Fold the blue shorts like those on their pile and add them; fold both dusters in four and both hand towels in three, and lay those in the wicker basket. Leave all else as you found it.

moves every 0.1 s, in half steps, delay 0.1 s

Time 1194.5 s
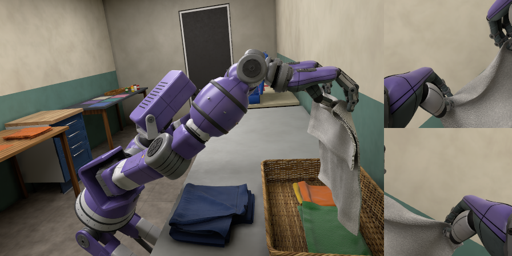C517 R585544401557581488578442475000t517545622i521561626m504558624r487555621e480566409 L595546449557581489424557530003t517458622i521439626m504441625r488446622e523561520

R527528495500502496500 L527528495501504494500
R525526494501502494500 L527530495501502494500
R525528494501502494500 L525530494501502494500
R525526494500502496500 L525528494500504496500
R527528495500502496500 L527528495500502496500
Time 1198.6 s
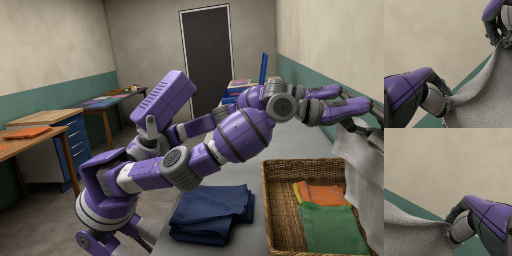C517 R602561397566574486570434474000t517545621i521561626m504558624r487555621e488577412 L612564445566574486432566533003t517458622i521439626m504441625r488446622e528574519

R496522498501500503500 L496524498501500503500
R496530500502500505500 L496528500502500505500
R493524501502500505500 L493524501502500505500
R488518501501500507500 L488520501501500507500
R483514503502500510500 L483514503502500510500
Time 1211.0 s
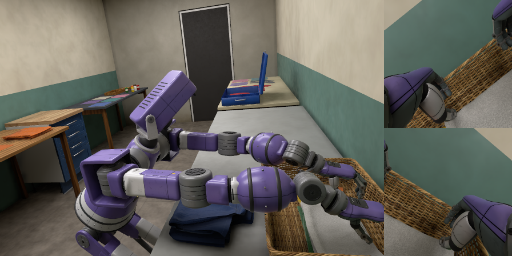C517 R607628396535593493590464474030t515525624i521569626m504570625r487570621e495593418 L617629444535594493410535527030t515476624i521430625m504431625r487430622e529599512

R493470501501498503500 L493468501499500502500r500499500
R490470502501498503500t500498500i500502500m500502500r500501500 L490468502500500504500t500501500i500499500m500498500r500499500
R488472503500498504500m500501500r500501500 L489470504r500499500e503476508
R486472502t500498500m500502500r500502500 L486468502501500503500t500502500i500498500m500498500r500498500
R483470503501498503500m500501500 L483470503501500503500
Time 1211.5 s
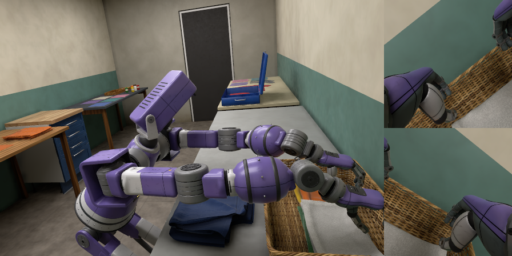C517 R605621396533594493591467476033t514523624i521571626m504571625r487571621e493589416 L615622444533594493410533527033t514477624i521429625m504429625r487429622e530595513

R481474502500496504500i500501500m500501500r500502500 L482470505500500504500t501502500m500499500
R480474504m500501500 L480470504500500504500
R481474507500498504500t501499500i500502500 L480472504500500504500t500502500i500499500m500499500r500499500
R480474504m500501500 L480472504501500503500t500501500
R480474504501498503500t500498500i500502500m500501500r500501500 L480474504503500503500t500502500i500498500m500498500r500498500
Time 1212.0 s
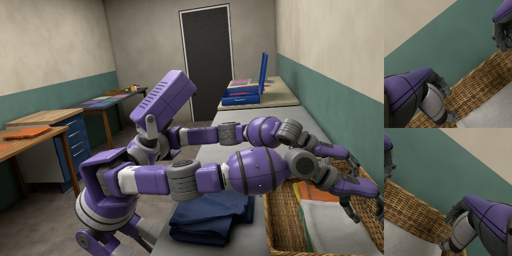C517 R599613397530595494593470477037t515521624i521573626m504573626r487574622e488583410 L609613445530595494409530527037t515479624i521427625m504427625r487427622e531590517

R479476503500498504500m500501500 L479476503t500501500
R478476505500498504500t500498500m500502500r500502500 L479476503500500504500t500502500
R478478505 L480476506t500501500m500499500r500499500
R479478503501498503500i500501500 L480476506501500503500t500501500i500499500m500499500r500499500
R479480503 L479478503501500503500t500501500
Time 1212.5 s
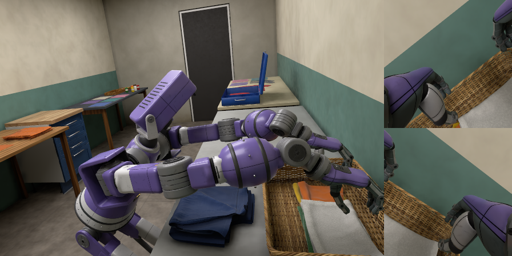C517 R594607398527596494594472478041t515519624i521574626m504575626r487575622e484579406 L604607446527596494408528528041t515481624i521426625m504425625r487425622e532588519

R478478505501500503500t500498501i500502500m500501500r500501500 L477480503501500503500i500498500m500499500r500499500
R475480506 L475480506501500503500t500501500r500499500
R477480507501500503500t500498500m500501500r500502500 L475480506501500503500t500502500m500499500r500498500
R475480506m500501500 L476478504500500504500m500499500r500499500
R473480505501500503500i500501500m500501500 L474480504i500499500m500498500r500499500
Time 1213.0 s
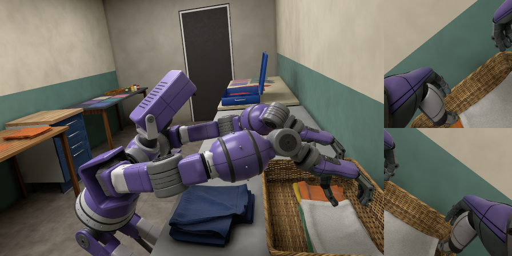C517 R588602400525597495594474479044t515517625i521576626m504576626r487577622e479575403 L598602448525597495407526528044t515482624i521424625m504424625r487423622e532585522

R472480505500500504500m500501500 L473482505501500503500r500499500
R473482505t500499500i500501500m500502500r500501500 L473482507501500503500t500501500i500499500
R473482507 L473482507501500503500i500499500r500499500e501486512
R471484506501500503500t500498500i500501500r500502500 L471484506501500503500t500502500i500498500m500499500r500499500e501486512
R471484506t500499500 L471484506501500503500i500499500r500499500e500488509
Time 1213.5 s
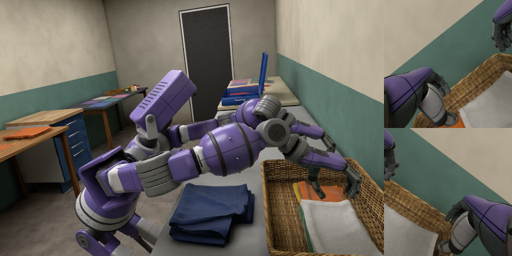C517 R581597401523597495595476478047t515516624i521577626m504578626r487578621e474572399 L591597449523597495407523528047t515484624i521423625m504422626r487422622e533583525

R473484505501500503500t500499500i500502500 L473486507i500499500r500499500e501488507
R476488504 L476488504501500503500r500499500
R480490504501500503500 L480490504
R485494504 L486494502
R492496503 L491498500499500502500
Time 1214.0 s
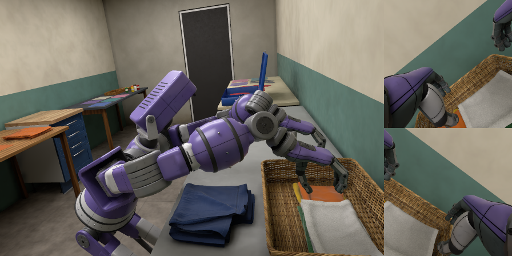C517 R574594402521598496595478478049t515515624i522579626m504579626r487580621e469570396 L584593450521598496406522528049t515485624i521421625m504421626r487421622e533580527

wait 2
R500500500
hold
Rt500499500m500501500r500501500 L499500502t500501500i500499500m500499500r500499500
R497500501 L498498504
R493498501t500498500i499502500m500502500r500502500 L498498505t500502500i500497500m500497500r500498500
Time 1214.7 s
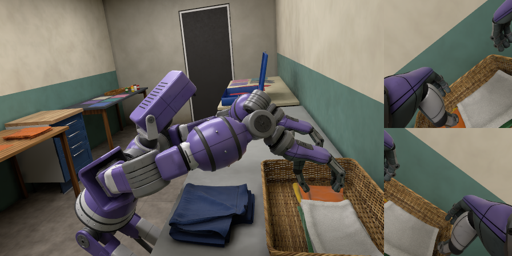C517 R573593403521598496595479478049t515515624i522579626m504579626r487580621e468570396 L583593450521598496406521528049t515485624i521421625m504421626r487420622e533580528

R488496503t500497500i499503500m500503500r501503500 L493496510t500503500r500497500
R484494506i500502500r501502500 L489494515
R480492506t500495500i500505500m500505500r500505500 L485492519500502500500t501505500i500496500m500495500r500495500
R474492508t501498500i500502500m500502500r500502500 L483492523t501502500i500498500m500498500r500498500
R470492508499502502500t501493500i500507500m500507500r500507500e482508485 L481492527t500507500i500493500m500493500r500494500
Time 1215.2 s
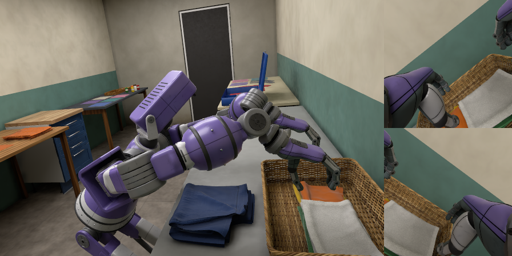C517 R569592404521598496595479478056t514511624i521583626m504583626r488583621e465569394 L580592453521598495406521528056t515489624i521418625m504417626r487417622e534580531

R470490508t500498500i500502500m500502500r500502500e485516484 L479492528t500502500i500498500m500499500r500499500
R471490506500502500500t500493500i500507500m500507500r500507500 L480490528502502501500t500507500i500494500m500494500r500494500
R471492506500502500500t500497500i500502500m500502500r500502500 L481490527t500502500i500499500m500498500r500498500
R470490508t500492500i500507500m500507500r500507500e483502490 L479488526499502502500t500507500i500493500m500493500r500493500
R470490508501502503500t500497500i500502500m500503500r500502500e487510490 L479490528t500502500i500498500m500498500r500498500
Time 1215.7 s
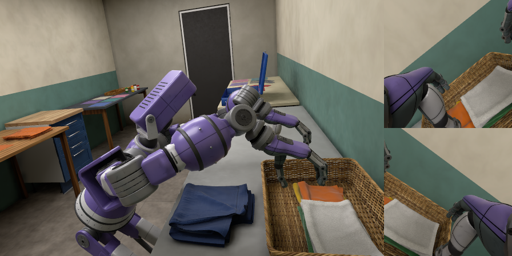C517 R562590406521598495595478477071t515504624i521590626m504590626r488591622e460571390 L575589460521598496407521530070t515496624i521411625m504411626r487410622e535580538

R470490508t500493500i500507500m500507500r500507500 L480492528t500506500i500493500m500494500r500493500
R470490508500502500500t500497500i500503500m500503500r500503500 L481490527t500502500i500498500m500498500r500498500
R470490508t500492500i500508500m500508500r500508500e484506491 L479490526500502500500t500507500i500493500m500493500r500493500
R470490508500502500500t500497500i500503500m501504500r500503500e491512491 L479490526t500502500i500498500m500497500r500498500
R475494506t500493499i500507499m501508500r500507500 L483492523t500507500i500493500m500493500r500493500
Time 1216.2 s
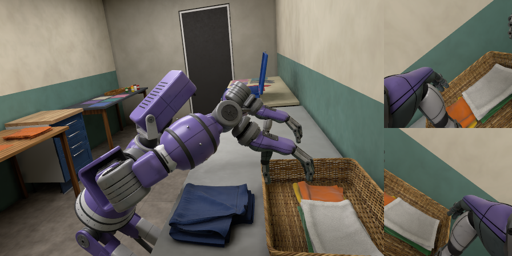C517 R554587408521598495594479475087t515496625i521598626m503597626r488598622e456572388 L570587468520598495407521530083t515502624i521404625m504405626r487404622e535579545

R482496505t500497499i500503499m500504499 L488494517t500503500i500498500m500497500r500497500
R488496503t500495499i500507498m500505500r500506500 L492496512t500507499i500494499m500492500r501493500
R492496503t500497499 L495498506502502501500i500496499r501495500
Rm500502500 L498498504
L499500502500500500500
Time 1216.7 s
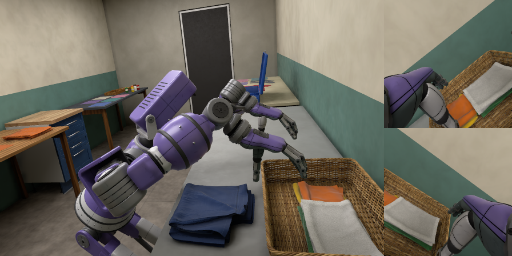C517 R549585409520598495594479475096t515488623i521605624m504606626r487607622e454573386 L566585472520598495407520532096t515511623i522395624m504394626r488394622e535579549

hold
L500500500
hold
B493500500
B481500500
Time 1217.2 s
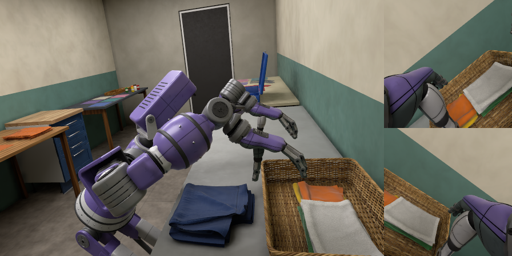C517 R549585409520598495594479475096t515488623i521605624m504606625r487607622e454573386 L566585472520598495407521531096t515512623i522394624m504394626r488393622e535579549

B467500500
B455500500
B446500500
B440500500
B435500500
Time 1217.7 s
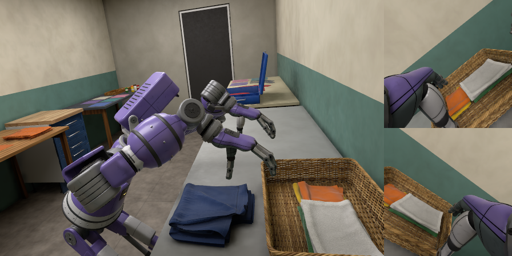C517 R529585416520598495594479475096t515488623i521606624m504606625r487607622e437573392 L547585479520598495407521531096t515512623i522394624m504394626r488393622e518579555

R496498500 B435500500
B438500500
B444500500
B453500500
B464500500
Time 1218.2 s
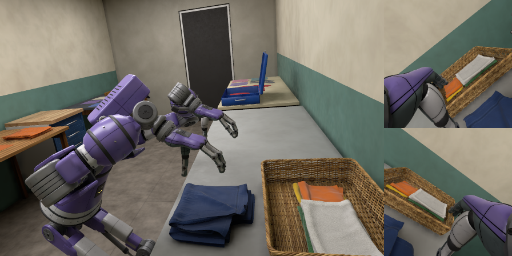C517 R498585427520598495594479475096t515488623i521606624m504606625r487607622e406573404 L516585490520598495407521531096t515512623i522394624m504394626r488393622e487579566

B477500500
hold
hold
hold
hold
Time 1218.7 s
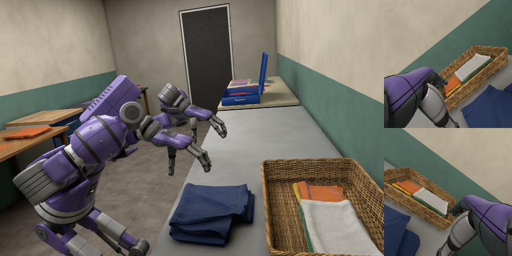C517 R491586430520598495594479475096t515488623i521606624m504606625r487607622e396573407 L509585493520598495407521531096t515512623i522394624m504394626r488393622e477579570

hold
hold
hold
hold
hold
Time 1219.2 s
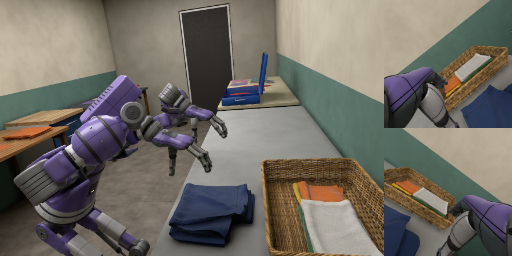C517 R491586430520598495594479475096t515488623i521606624m504606625r487607622e396573407 L509585493520598495407521531096t515512623i522394624m504394626r488393622e477579570

hold
hold
hold
hold
hold
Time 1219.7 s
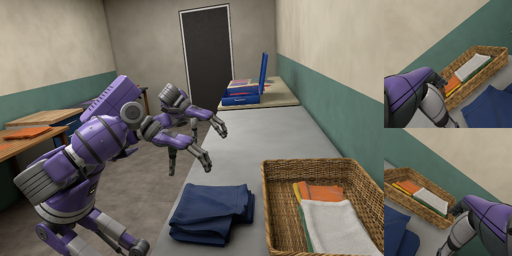C517 R491585430520598495594479475096t515488623i521606624m504606625r487607622e396573407 L509585493520598495407521531096t515512623i522394624m504394626r488393622e477579570

done
